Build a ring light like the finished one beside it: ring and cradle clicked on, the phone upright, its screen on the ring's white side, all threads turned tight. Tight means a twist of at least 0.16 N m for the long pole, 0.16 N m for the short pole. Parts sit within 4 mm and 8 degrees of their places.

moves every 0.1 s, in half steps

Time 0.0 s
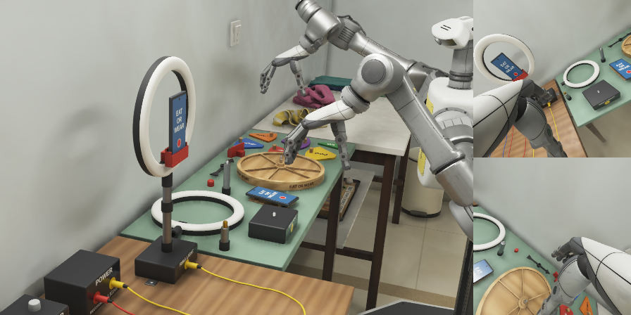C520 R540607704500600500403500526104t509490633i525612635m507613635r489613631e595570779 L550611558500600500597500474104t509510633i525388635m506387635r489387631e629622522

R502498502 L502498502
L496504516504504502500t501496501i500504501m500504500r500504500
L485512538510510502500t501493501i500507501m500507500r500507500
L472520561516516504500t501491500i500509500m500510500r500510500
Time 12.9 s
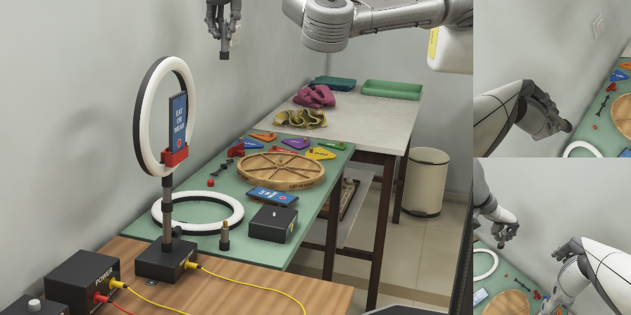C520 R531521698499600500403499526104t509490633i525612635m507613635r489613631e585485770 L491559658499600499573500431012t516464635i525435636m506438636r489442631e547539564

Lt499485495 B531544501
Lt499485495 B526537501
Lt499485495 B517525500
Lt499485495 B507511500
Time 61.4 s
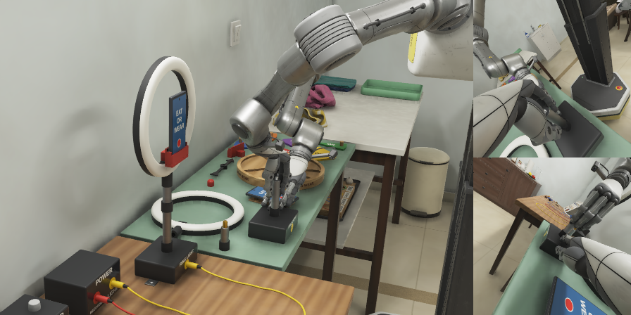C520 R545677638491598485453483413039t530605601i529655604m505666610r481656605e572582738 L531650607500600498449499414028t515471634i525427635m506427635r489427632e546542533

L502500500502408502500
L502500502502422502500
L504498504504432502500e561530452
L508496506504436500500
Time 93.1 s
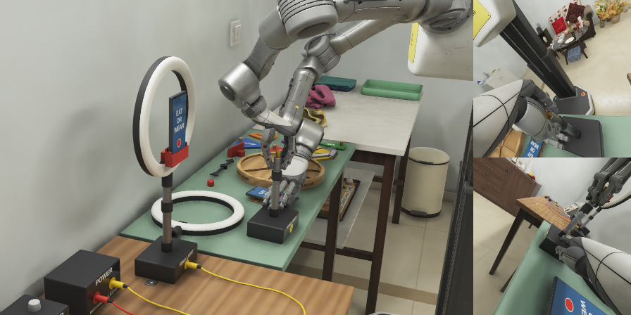C520 R545676638491598485453483413039t530605601i529655604m504665610r481656605e572582738 L531632607500600500403500475014t516465634i525435635m506436635r489440632e536528544

L502498502500518500500t501484495
R504512506 L504498502500544500500t501487496i499509497m500506498r500501500e479500531
Rm497481517 L504498502500574500500t501487496
L502498502500592500500t501486496
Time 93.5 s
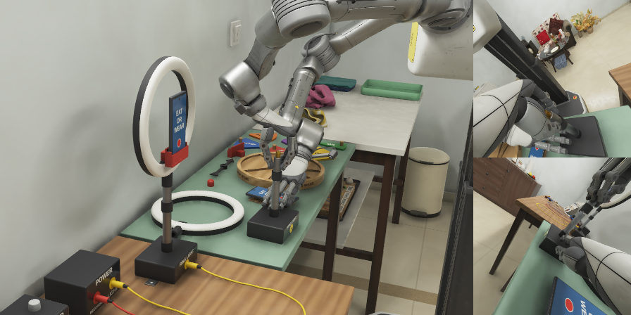C520 R545677638491598485454483413039t530605601i529655604m504665610r481656605e572582738 L531632607500600501400500505012t516464634i525436635m506437635r489441632e532529549

L502498500500600500500t501483495i498510497e468502559
L502498500498602500500t501481494i498511496m500507497
L502498500498602502500t501480493
L504498500498600502500t501480493i499512496
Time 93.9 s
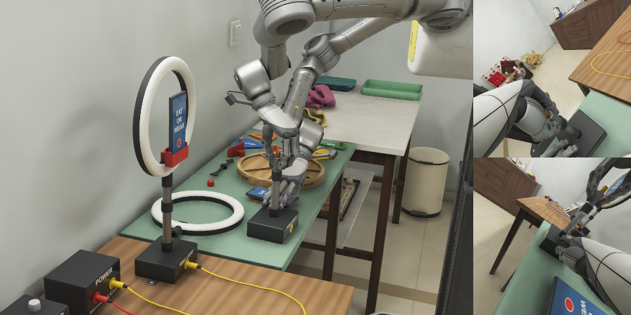C520 R545677638491598485454483413039t530605601i529655604m504665610r481656605e572582738 L531632607501600500428500570011t516464634i525436635m506437635r489441632e527529560

Rm498481517 L502498500500600500500t501481493e485498538
L502498500500600500500t501480493i498511496
L502498498500600502500t501481493
L502498500500588502500t501480493
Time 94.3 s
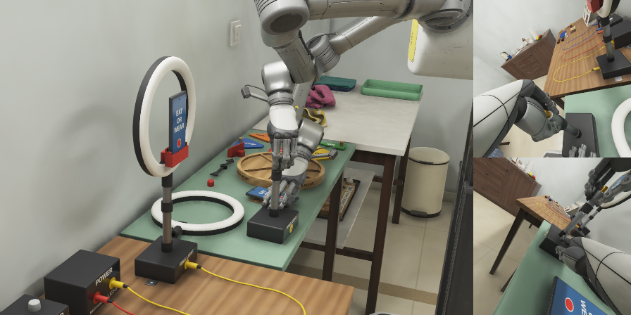C520 R545677638491598485453483413039t530605601i529655604m504666610r481656605e572582738 L531632607501600500492500600011t516464634i525436635m506437635r489441632e525529565

L502498500500570502500t501480493
L502498500500546500500t501480493
Lt501480493
Lt500484494i499509496m500506497
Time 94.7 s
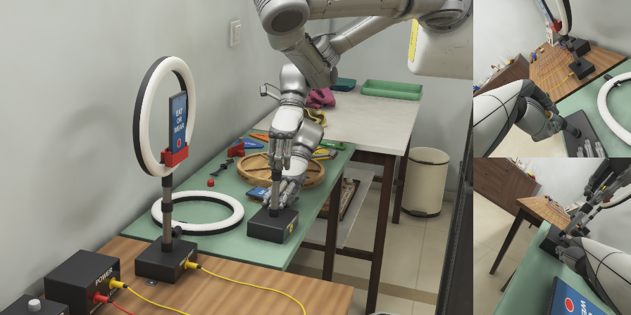C520 R545677638491598485453483413039t530605601i529655604m504665610r481656605e572582738 L531632607501600500527500596011t516464634i525436635m506437635r489441632e525529565

Lt500487496i499508497m500505498
Lt499487496
Lt499486496
Rm498482518 Lt500490497i499506498m500504498
L502498500500494502500t500496499i500502499m500501499
L502498500500488500500t500501500i500499500m500499500
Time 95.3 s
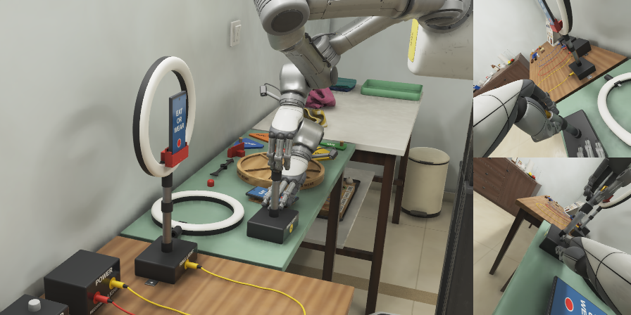C520 R545677638491598485453483413040t530605601i529655604m505666610r481656605e572582738 L531632607500600500525500597013t516465634i525436635m506437635r489441632e525529565

Rm498478519 L502498500500480500500r500499500
Rm498477520 L500498500500470500500i500499500m500499500r500498500
Rm498478519 L500498500500438500500t500501500i500499500r500498500
Rm498480517 L500498500500404500500t500502500i500497500m500497500r500496500
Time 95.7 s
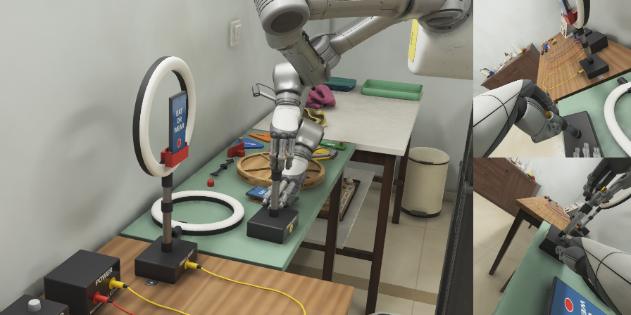C520 R545676638491598485453482413039t530605601i529655604m505665612r481656605e572582738 L531632607500600500500500600016t516467634i525434635m506435636r489439632e525529565

L500500500498386500500t499506499i500494500m500492500r500492500
Rm498481516 L500500502500384498500t499505500r500490500e509500478
Rm498484514 L502498502500384498500t500503500r500491500
R504510506m498483515 L502496502500384500500t500500501
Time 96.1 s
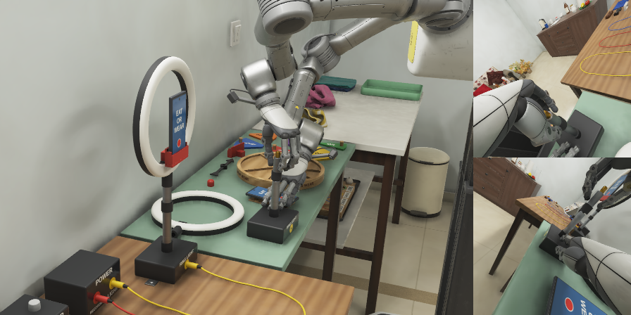C520 R545677638491598485453482413039t530605601i529655604m505666610r481656605e572583738 L531632607500600500427500568028t515473634i525428635m506428636r489429632e527529560

L502498500500382500500t500499500i499499500e528498443
R504510504 L502500500502382500500
L502500500502384500500
L502498500500384498500e546490427
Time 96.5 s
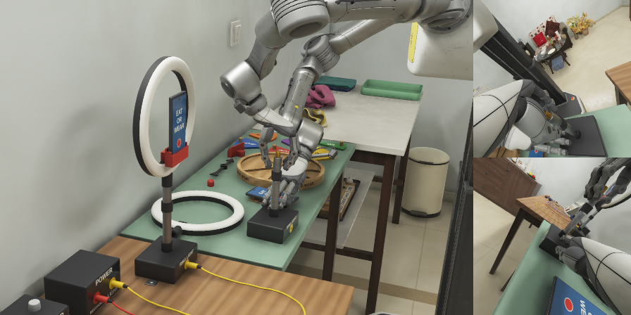C520 R544676638491599485453483413039t530605601i529655604m505666610r481656605e572582738 L531632607500600500400500491028t515472634i525427635m506427636r489427632e534529546

L500498500500384500500
Rm497483515 L500498500502382500500e556478429
L502500500502384500500
L500500498502388502500
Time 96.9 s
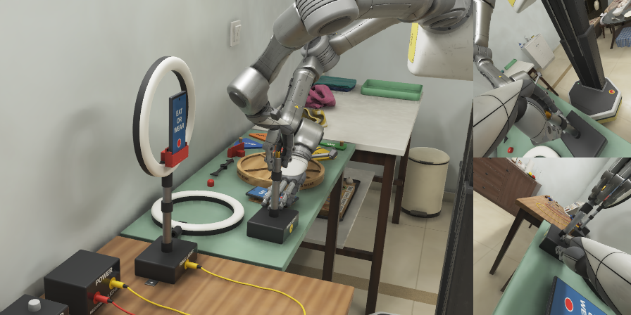C520 R545677638491599485453483413039t530605601i529655604m505666610r481656605e572582738 L531632607501600499440499420028t515472634i524427635m506427636r489427632e545524532

L502498500502406502500e539468463
L502498500502428502500
R504512506 L502498504502444502500e529500475
L506498506502450500500
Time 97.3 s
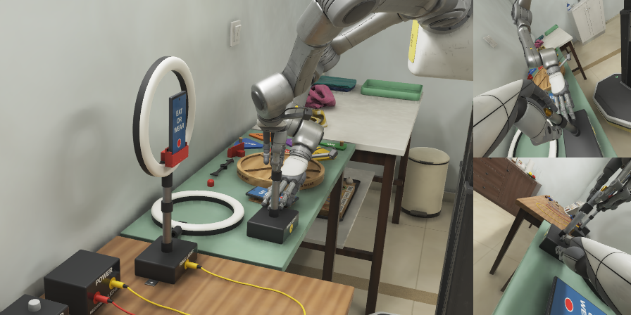C520 R545676638491599485453483413039t530605601i529655604m505666610r481656605e572582738 L530632606501600499492499400028t515472634i524427635m506427636r489427632e552520526

L508498504502454500500
L508498502502450502500
L504500500502442504500
L504500502502438504500
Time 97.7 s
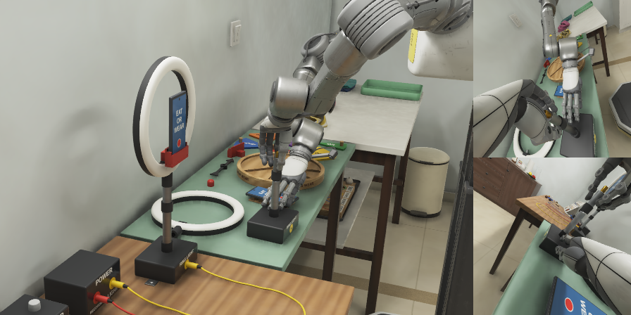C520 R545677638491599485453483413039t530605601i529655604m505666610r481656605e572582738 L531632607501600499528499404028t515472634i524427635m506427636r489427632e565533516

Rm498483516 L502500502500434502500
L502500504500416502500
L502500502500396502500
L502498502500384504500
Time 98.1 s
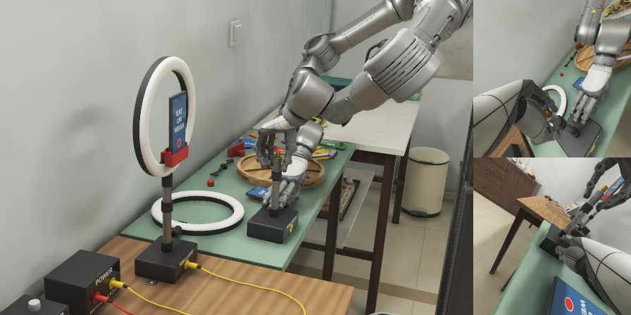C520 R545677638491599485453483413040t530605601i529655604m505666610r481656605e572582738 L531632607502600500577498436028t515472634i524427635m506427636r489427632e578552512

L500496502500382504500
L500498502498382504500e508650572
L502498502498388502500t500498500i500501500m500502500r500502500
R504514506 L504498504496406502500t501495500i500504500m500506500r500506500
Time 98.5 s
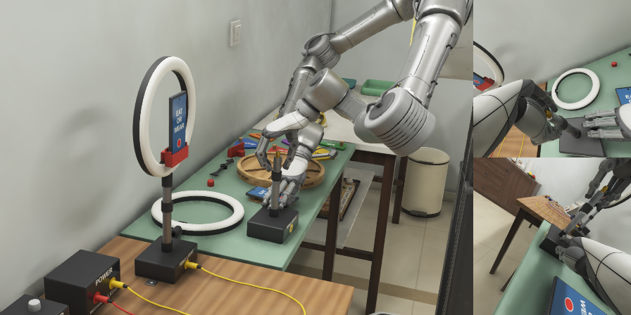C520 R545677638491599485453483413039t530605601i529655604m505666610r481656605e572582738 L531632606501600502599499513027t515471634i524428635m506428636r489427632e581581524

L504498504496430500500e490586578
R504512504 L502498502496462500500t501496500i500504500m500506500r500506500
Rm498482517 Lt501496500i500504500m500506499r500506500
Li500504500m500506499r500506500
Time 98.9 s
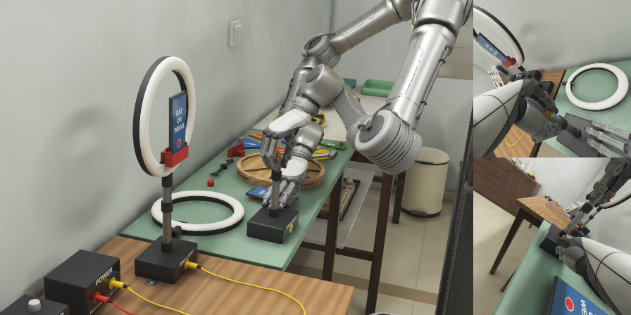C520 R545677638491598485453483413040t530605601i529655604m505666609r481656605e572582738 L531632607501600500590499545016t516466634i524433635m506436635r489435632e581592534

L502498502t500501500i500504500m500505500r500506500
Rm498481517 Lt500499500i501500500m500501500
Lt501491498i500503499m500502499
L502500502500502500500t502482494i499507497m500504497
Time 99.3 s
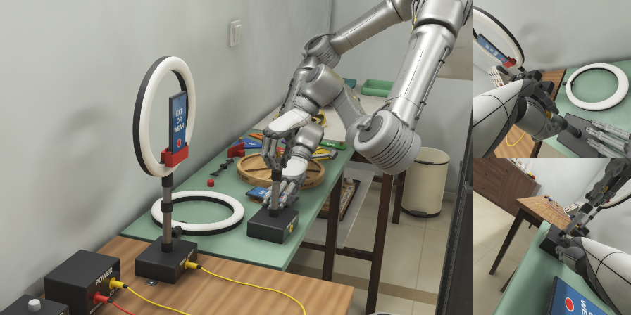C520 R545677638491598485453482413039t530605601i529655604m505666610r481656605e572582738 L531632607501600500590499544013t516465634i525435635m506437636r489441632e580592535

L502500502500514502500t502481494i498509497m500505497
L500498502500534502500t502482494i498510497m500506497
L500498500500568500500t501486496i499508498m500506498
L500498500500598498500t501485495e500376406
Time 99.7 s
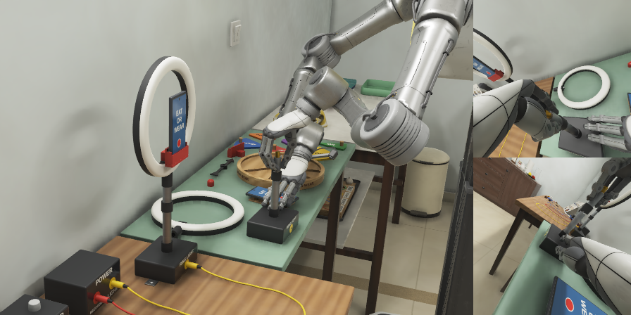C520 R545677638491598485453482413039t530605601i529655604m504666610r481656605e572582738 L531632607500600499599500511012t516464634i525435635m507437635r489441632e581585527

L502498502502614500500t502482494i499509497
L502498502502616500500t502480493i498510496m499507497
L502498502502618498500t502479493i498511496e479358453
L502500502502616498500t502480493
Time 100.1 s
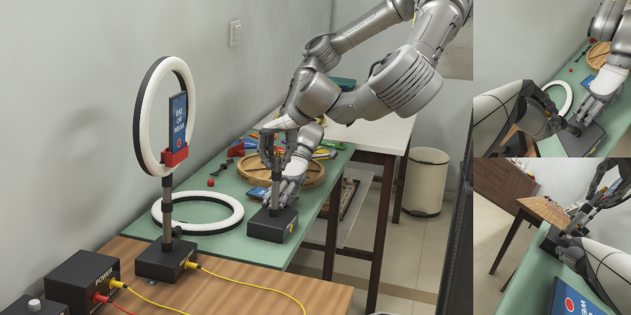C520 R545677638491598485453482413039t530605601i529655604m504666610r481656605e572582738 L531632607500600498575499434011t516464634i524435635m506437635r489441632e579556513

Rm499482516 L502498502504602498500t502480493
L502498502504588498500t502480493
L502498502502578498500t502480493e431416528
L502498502502570498500t501480493e431428536
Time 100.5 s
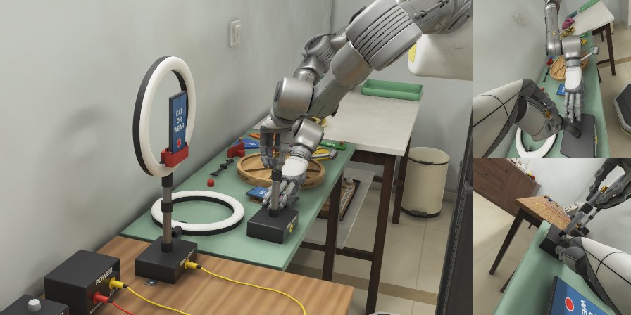C520 R545677638491598485453482413039t530605601i529655604m505666610r481656605e572582738 L531632607500600500522500402011t516464634i524435635m506438635r489441632e567536515

L502498502500566498500t501480493
L502498500500564498500t501480493
L502498502498562498500t501480493
L504498502498576498500t501480493
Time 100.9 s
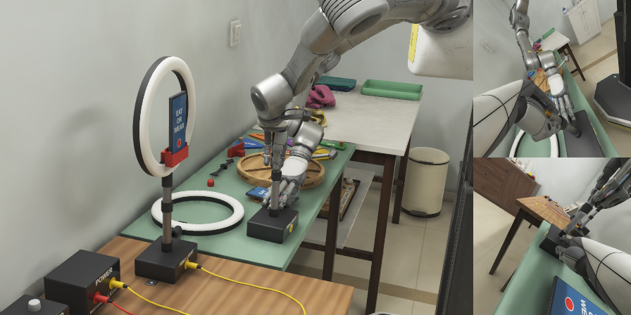C520 R545677638491598485453482413039t530605601i529655604m505666610r481656605e572582738 L531632607499600500476500403011t516463634i524435635m506437635r489441632e554524524

L504498502498600498500t501480493
L506498504498614498500t501481493
L506498504498618498500t501481493
Rm498481517 L506498502498618498500t501480493e436526576
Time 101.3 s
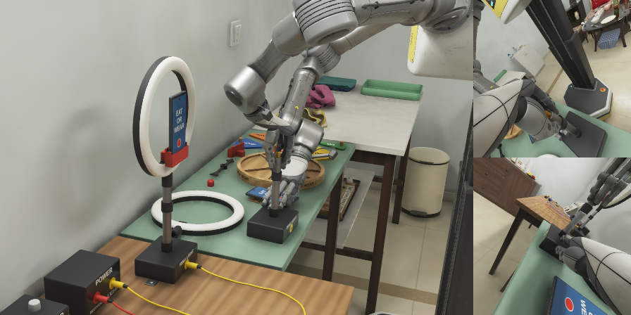C520 R544677638491598485453482413039t530605601i529655604m505666610r481656605e572582738 L531632607499600501414500448011t516464634i524435635m506438635r489441632e544530534

L506498502498618498500t501480493
L504498500496618498500t500480493
R504510504 L504498500496618500500t500480493e450516581
L504498500496618500500t500480493m501507497
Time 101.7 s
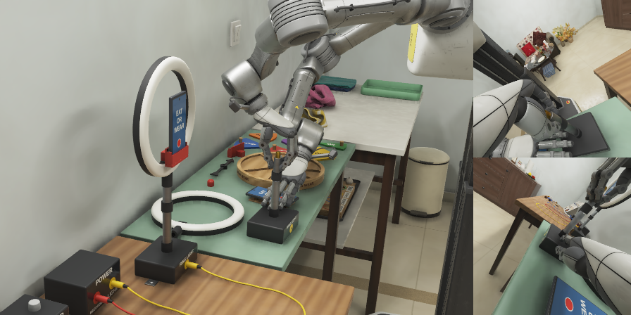C520 R544677638491598485453482413039t530605601i529655604m505666610r481656605e572582738 L531632607500600502404500529011t516464634i524435635m506438635r489441632e533533549

L504496500496616502500t500480493
L504498500498616502500t500480493e470498561
L504498498498618502500t500480493e475488555
L502496498498618502500t500480493
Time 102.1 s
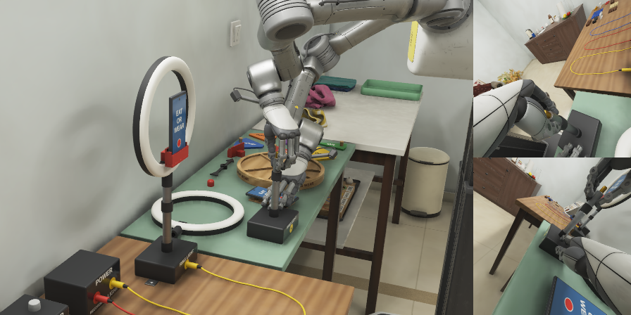C520 R544676638491598485453483413039t530605601i529655604m505666610r481656605e572582738 L531632607501600501458499591012t516464634i524436635m507438635r489441632e527532560

L502496500498616502500t500479493
Rm497482517 L502496500498602502500t500479493
L502496500498580502500t500479493
L502496502500550502500t500479493
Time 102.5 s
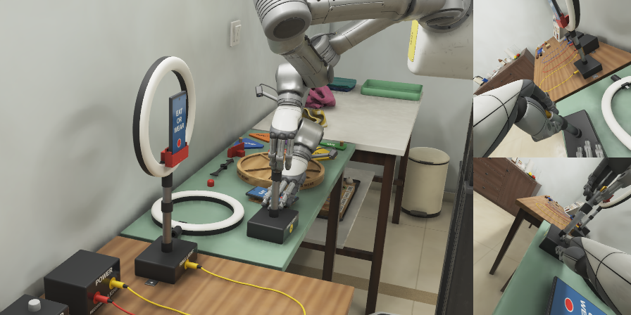C520 R545677638491598485453483413040t530605601i529655604m505666610r481656605e572582738 L531632607501600500522500598011t516464634i524435635m507438635r489441632e526532563

R504512506 L502496502500522502500t500479493
Rm497482516 Lt500480493
Lt499483494i499509497m499506497
Lt499486495i499507497
Lt499486495
Lt499486495
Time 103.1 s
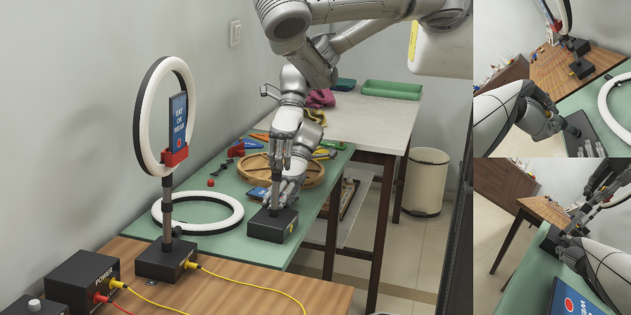C520 R545677638491598485453483413039t530605601i529655604m505666610r481656605e572582738 L531632607501600500527500596012t516464634i525435635m506438635r489441632e526532563

L500496500t499486496
Lt499486496
Lt499486496
Rm497481516 Lt499486495i499507498
Lt499486495
Lt499490497i499505499m500504498
Rm497481517 L502496502500494500500t500497500i500501500m500501500
L502496502500488500500t500500501i500499500m500499500
